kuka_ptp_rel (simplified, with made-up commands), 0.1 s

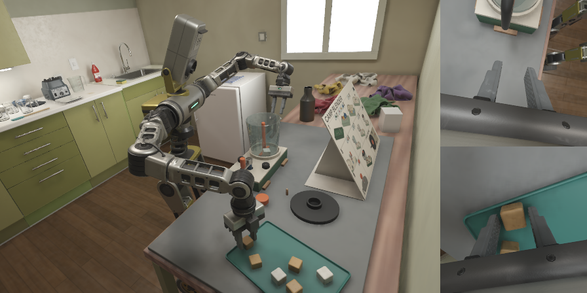R joints 101 69 -112 74 -83 79 -138, 459 -491 981, 0 0 -100, 61 79 0, 41. L joints 123 47 -123 88 -38 76 101, 459 189 1127, -14 -49 -86, -96 28 0, 33. Torso joints 474. Base. Camera 620 -995 1589, -34 82 -47, 94 32 -12

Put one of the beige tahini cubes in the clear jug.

R: GRIP(38.1)
